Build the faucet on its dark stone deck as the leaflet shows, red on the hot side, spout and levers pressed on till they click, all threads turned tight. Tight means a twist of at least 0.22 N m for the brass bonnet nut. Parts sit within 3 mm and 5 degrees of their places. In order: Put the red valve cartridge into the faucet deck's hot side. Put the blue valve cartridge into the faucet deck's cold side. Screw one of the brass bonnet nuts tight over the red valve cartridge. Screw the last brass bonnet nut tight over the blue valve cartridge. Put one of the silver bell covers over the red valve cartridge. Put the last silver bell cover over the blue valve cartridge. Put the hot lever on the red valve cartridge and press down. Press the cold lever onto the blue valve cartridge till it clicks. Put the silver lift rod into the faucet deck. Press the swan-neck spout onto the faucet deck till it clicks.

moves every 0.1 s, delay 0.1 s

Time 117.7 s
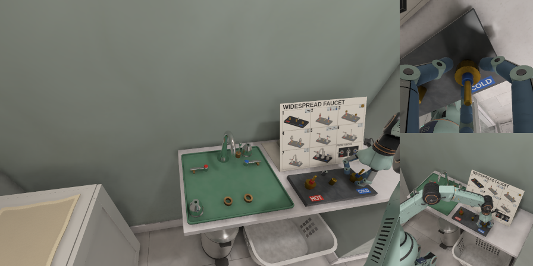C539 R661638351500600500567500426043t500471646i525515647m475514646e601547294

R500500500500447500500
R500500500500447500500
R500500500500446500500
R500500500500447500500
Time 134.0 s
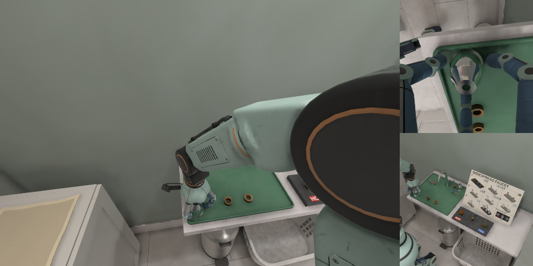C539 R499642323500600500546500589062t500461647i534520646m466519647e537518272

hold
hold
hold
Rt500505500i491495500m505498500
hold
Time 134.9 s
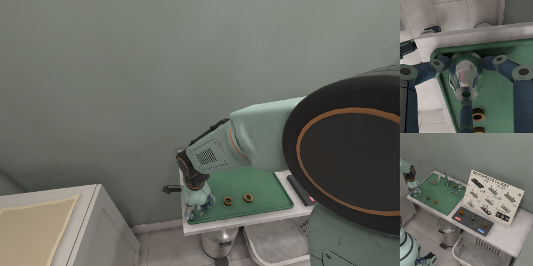C539 R499644323500600500546500589048t500468647i527516647m471517647e536519274

Rt500525489i468482482m531482483
Rt500534482i459476470m539477472
R500495500t500528486i465480477m533481479
R501486500500499500500t500524489i469483481m529483483
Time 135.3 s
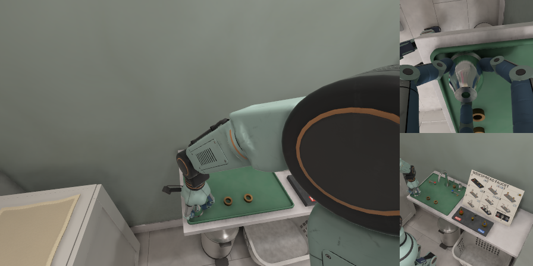C539 R499644323500600500546500589040t500472646i524513646m476514645e536519274

R509480501500498500500t500520491i473485485m525485487
R522479504500495500500t500518492i475486487m523487488
R535481507499493500500t500517493i477487488m521487489
R545484509500491500500i477487489m521488490
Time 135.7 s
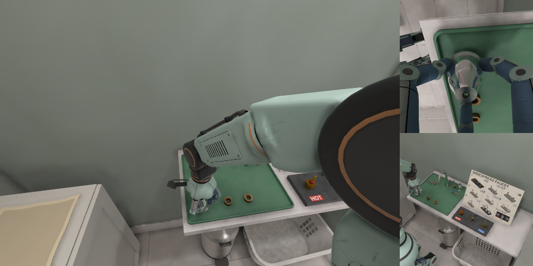C539 R506635324500600500541500591041t500471645i524514646m475514645e541516269

R550486509500490500500i477487488
R551488509500489499500t500518493i476487488m522487489
R551489510500489499500
R551489510500489499500
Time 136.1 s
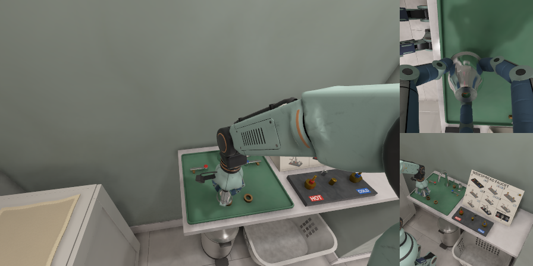C539 R527630328499600500527500596041t500471646i524514646m475514645e548513263

R552489510500489499500i477487488m521488490
R551489510500490499500
R552489510500490499500
R552489510500489499500t500517494i478487489m520488491
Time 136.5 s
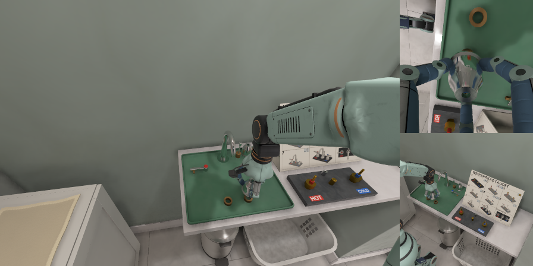C539 R550625332499600500511500599041t500471646i524514646m475514645e552512261

R552489510500489499500
R551489510500489499500
R552489510500489499500t500516494i479488490m519489491
R552489511500490499500t500515494i480489491m518489492
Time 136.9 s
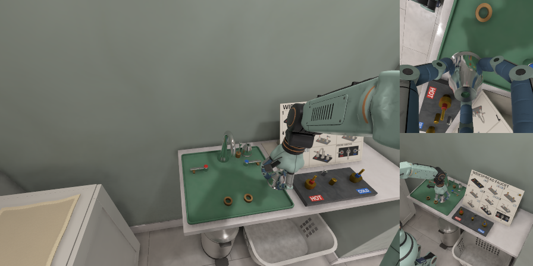C539 R572620337499600500494500600041t500471646i524513646m475514646e555513263

R551490511500490499500t500514495i481490492m516490493
R551490510500489499500
R550491510500490499500i482490492
R548493509500491499500t500513495m515491493
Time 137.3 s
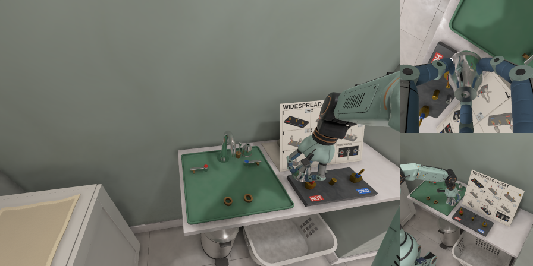C539 R595615341499600500479500598041t500471646i524514646m475514646e560515269

R540499508500494499500
R528507506500497499500i483490492m515491494
R515509503i482490492m516491493
R506504501t500514495m516490493
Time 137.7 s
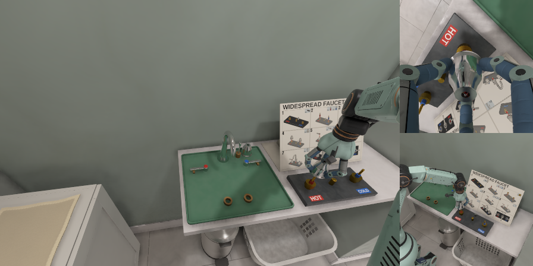C539 R610616344499600499471500596041t500471646i524514646m475514646e568519275

R501501500
hold
hold
R499502500
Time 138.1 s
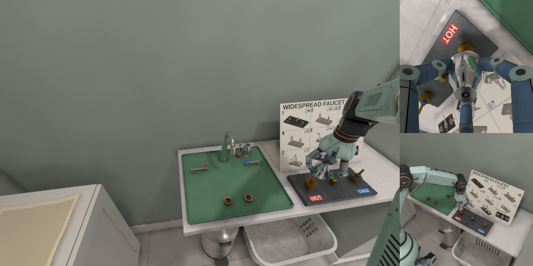C539 R611617344500600500471500596041t500471646i524514646m475514646e569520276

R499505499
R499507499
R499507500
R500506500t500513495i483490492m515491494
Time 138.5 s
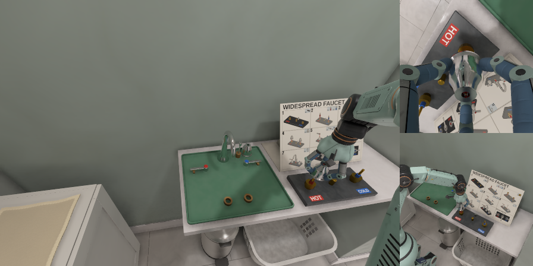C539 R611619344500600500471500596041t500471646i524514646m475514646e569520277

R500505500
R500505500
R500507500
R500511500
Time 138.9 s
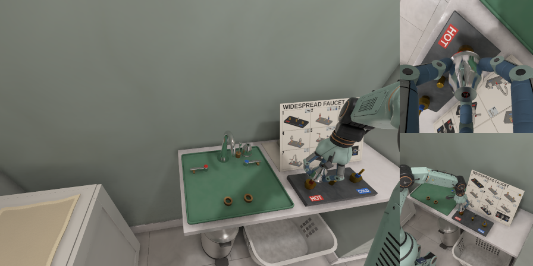C539 R611622344500600500471500596041t500471646i524514646m475514646e569520278

R500516500
R500518500i482489492m516490493
R500518500
R500515500
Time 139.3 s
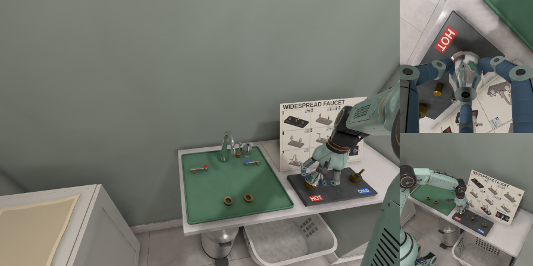C539 R611629344500600500471500596041t500471646i524514646m475514646e570522280

R500513500
R500510500
R499510500
R499509500
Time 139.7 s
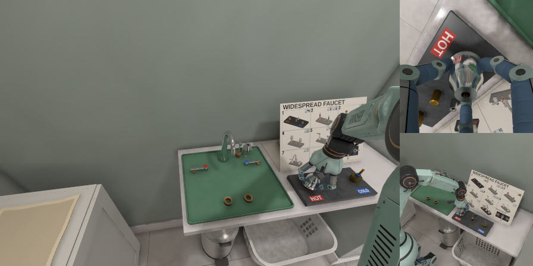C539 R611634344500600500471500596041t500471646i524513646m475514646e572523282

R500508500
R500507500
R500507500
R500507500
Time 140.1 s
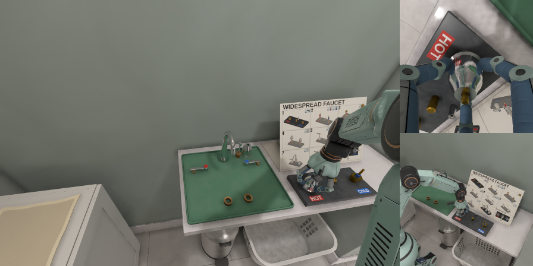C539 R611638344500600500471500596041t500470646i524513646m475514646e572525284

R500506500
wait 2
Rt500507498i490494496m509495497
R500501499t500500501i499500500m501500500
Rt500498500i502501500m498501500
R500501500t500496500i503502500m497502500
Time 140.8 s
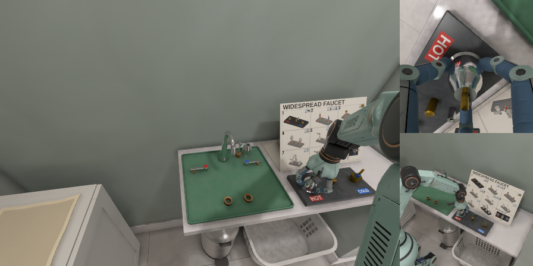C539 R611639344500600500471500596043t500470646i525514646m474514646e573525285

R500499500t500492499i508505500m493504500
R500495500t500491500i509505500m493505500
R500482500t500495500i506504500m495504500
R500470500
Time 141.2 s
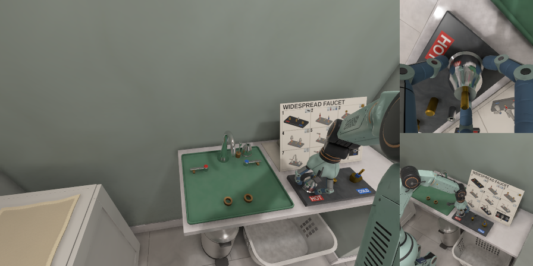C539 R610639344500600500471500596057t500462646i531518646m468518646e573525284

R500463500
R499462500
R491468505500501500500
R481476511500502500500
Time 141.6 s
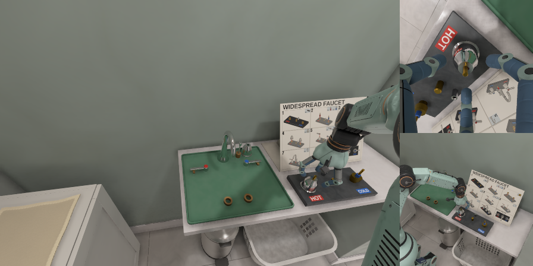C539 R610624344500600500471500596062t500461646i534520646m466520646e569521278

R468481518500503500500
R459484523500503500500
R454486526502504501500
R453488527504504502500
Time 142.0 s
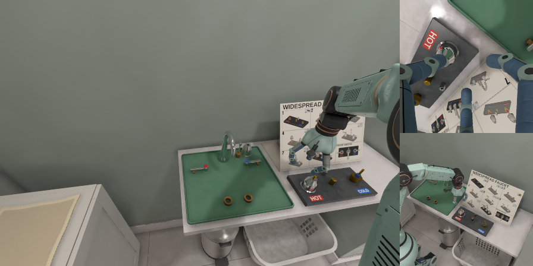C539 R598614351501600500475500597062t500461646i534520646m466520646e564519277

R454489527504504502500
R454491530504504501500
R457496533504504501500
R461501536503504501500
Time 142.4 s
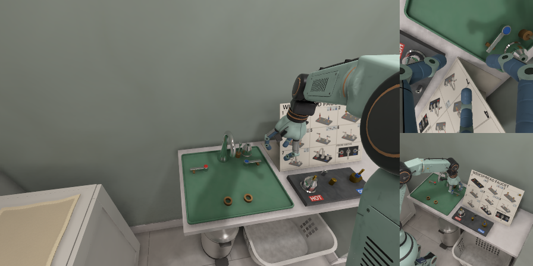C539 R577610364500600505481495598062t500461646i534520646m466520646e559520280

R469508540503503501500
R478515543503503501500
R486523543502503501500
R492529541501503501500
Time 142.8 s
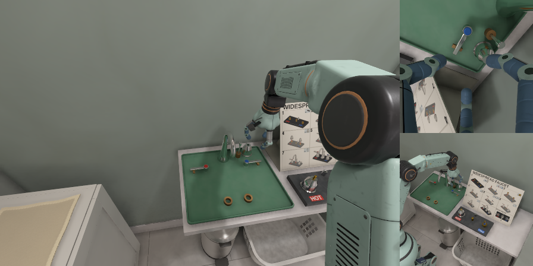C539 R563613381499600509487491599062t500461646i534520646m466520646e556528291

R496530531
R499526518
R500515508501500500500
hold
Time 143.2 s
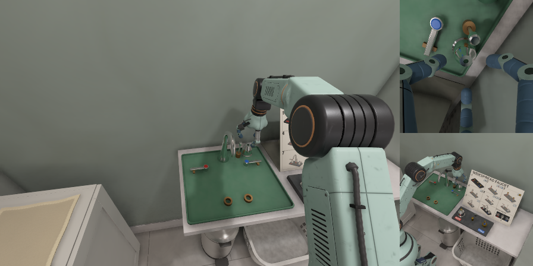C539 R560625394499600509489491599062t500461646i534520646m466520646e556539304

hold
hold
hold
R501512500497498499500
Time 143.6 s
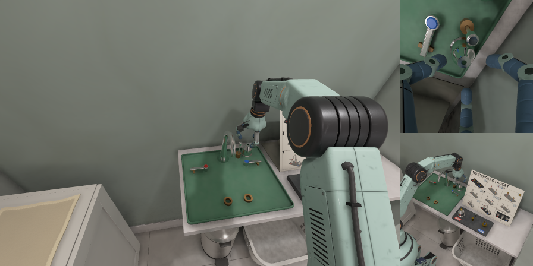C539 R560626395499599510489490599062t500461646i534520646m466520646e556540305

R502524500494497499500
R502532502493497499500
R502533501494498499500
R500529500
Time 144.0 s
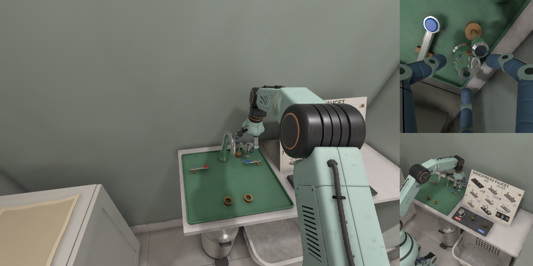C539 R561636395500600502485498599062t500461646i534520646m466520646e556546310

R500521500
R500511500500500500500
hold
hold
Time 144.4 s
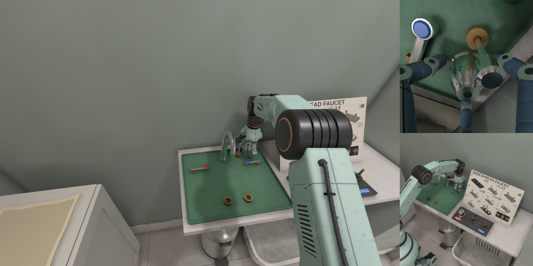C539 R561644395500600500485500599062t500461646i534520646m466520646e556551313

Rt500505500i495497500m504497500
R500500500t500504499i495497499m505497499
Rt500519494i476486491m523486491
Rt500504501i496498501m503498501
Rt500501502i503502502m497502502
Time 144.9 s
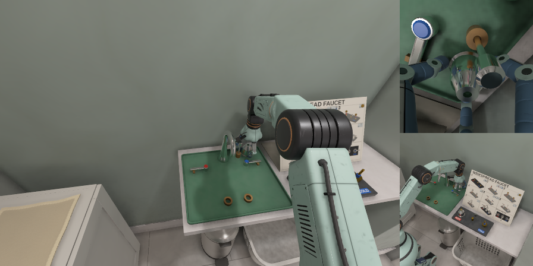C539 R561644395500600500485500599047t500467645i527516645m473516645e556551313

Rt500510498i487492496m514493496
Rt500530485i464479476m537479477
Rt500541474i452472457m548472458
R500498500t500536479i458476465m542475466
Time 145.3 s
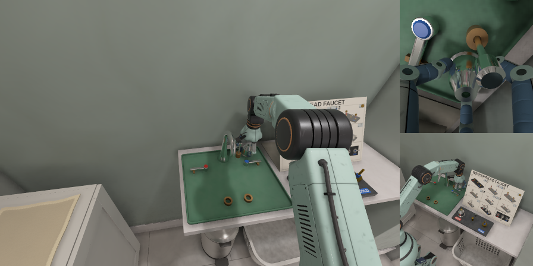C539 R561644395500600500485500599041t500471645i524514645m476514645e556551313

R500489500t500530484i462478473m538478473
R500477500t500527487i466480477m535480477
R500465498500499500500t500524488i468482480m532482480
R500455497500498500500t500523490i470483482m530483482
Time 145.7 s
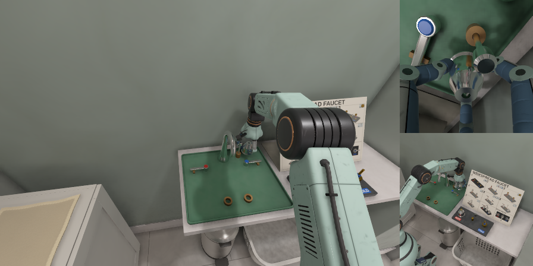C539 R561639395500600500485500599039t500472645i523514645m476514645e556549312

R501449495500498500500t500522490i471483483m529483483
R501447493499498500500t500521491i472484484m528484484
R502448490499498500500i473484484
R503449487500497500500t500520491i473484485m527484485
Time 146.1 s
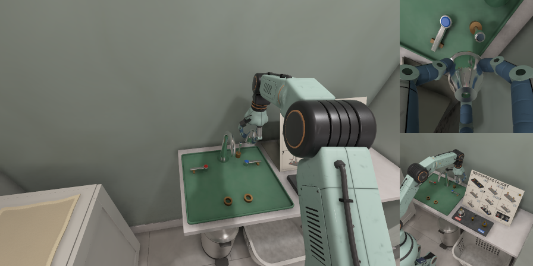C539 R561618393500600500482500598040t500472645i524514645m476514645e556542307

R505453484500497500500
R509457482500496500500
R519468481500496500500t500521492i474485486m527485486
R530478480499495500500
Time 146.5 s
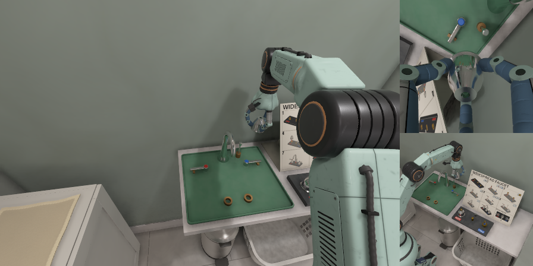C539 R564597386500600500477500597040t500471645i524513645m476513645e557534299

R541488479499494500500
R547497480500493500500
R549505481500493500500t500519492i475486487m525486487
R550509483500493500500t500518493i477487488m524487488
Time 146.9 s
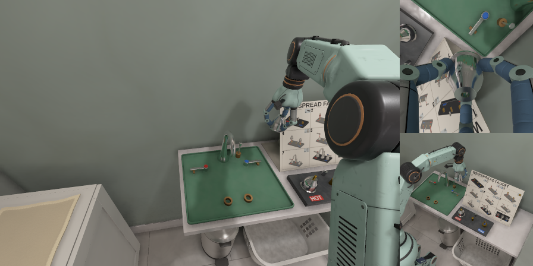C539 R580591377500600500469500595040t500471646i524513645m476514645e562528292

R549512484499493499500t500517493i478488489m523487489
R549513484499493499500m522488489
R549513484500493499500i479488489
R549512484500493500500
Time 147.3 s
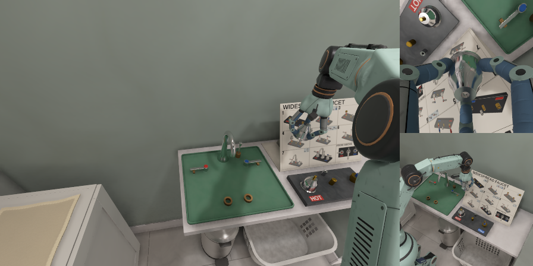C539 R602596370500600500459500591040t500471646i524513645m475514645e570528289

R549512485500494500500
R550513484500494499500
R549513484500493499500
R550512484500493499500
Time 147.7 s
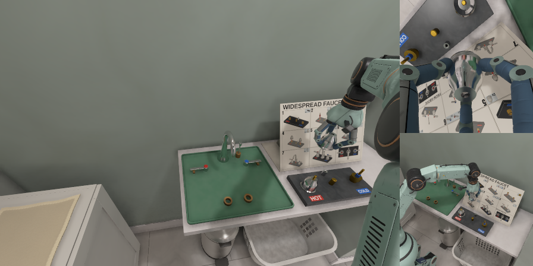C539 R624602363499600500450500586040t500471646i524513645m475514645e579530289

R550513485500493499500
R549513485500493499500
R548515485500494500500
R544517486500495500500
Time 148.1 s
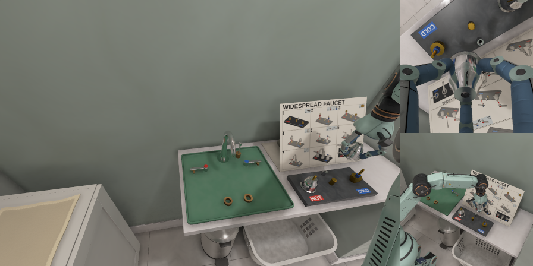C539 R646608356500600500440500580040t500471646i524513645m475514645e590535290

R533519489
R519518493500499499500
R508510497
hold
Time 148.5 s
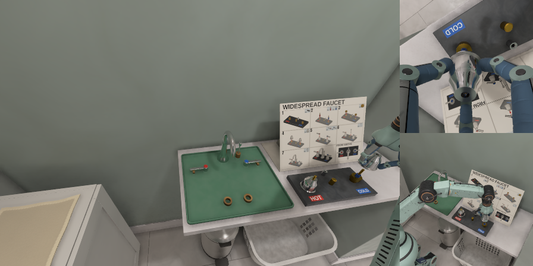C539 R661615351499600500437500577040t500471646i524513645m475514645e599541291

hold
hold
R500503501
R500507502
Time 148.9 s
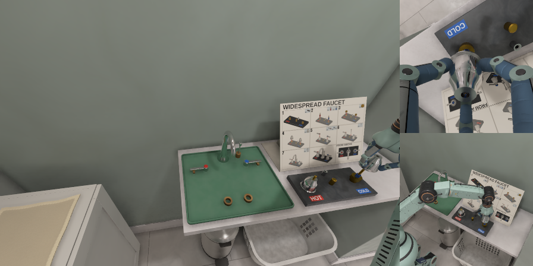C539 R661616351500600500437500577040t500471646i524513645m475514645e599541291

R499508502
R499508501
R500507500i479487489m523487488
R500506500
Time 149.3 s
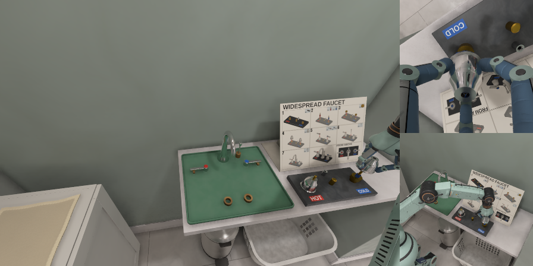C539 R661620351500600500437500577040t500471646i524513645m475514645e599542292

R500505500
R500506500
R500511500
R500516500
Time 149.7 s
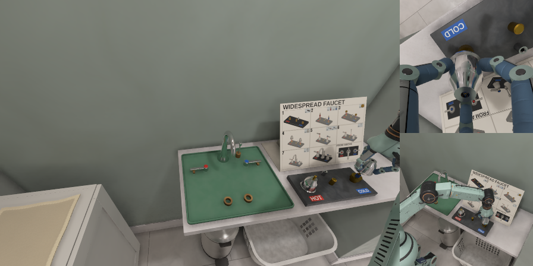C539 R661623351500600500437500577040t500471646i524513645m475514645e600543292

R500518499
R500517499
R500515500
R500512500
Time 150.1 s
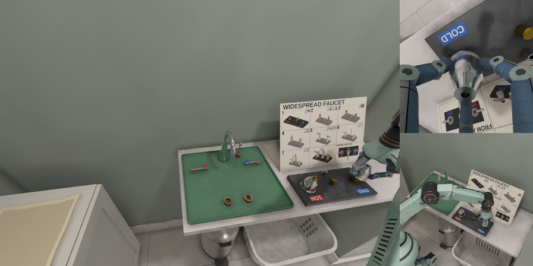C539 R661631351500600500437500577040t500471646i524513645m475514645e600544293

R500510500
R500510500
R500510500
R500508500
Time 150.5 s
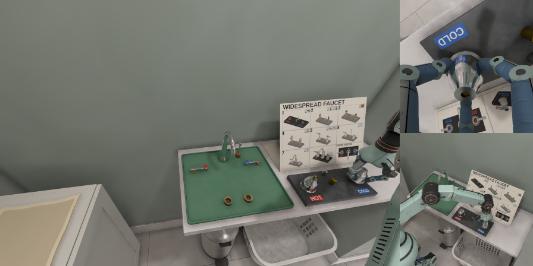C539 R661636351500600500437500577040t500471646i524513645m475514645e601546294

R500507500
R500507500
R500507500
R500506500
